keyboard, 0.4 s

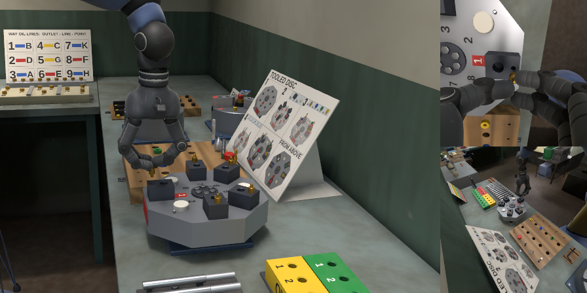R -134 393 983, -4 100 1, -97 -4 -26, 0, tips 0 -10 159, 15 10 161, -15 7 159. Camera 1356, 1 33 94, 100 -3 0

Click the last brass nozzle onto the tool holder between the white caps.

> d1 f4 s3
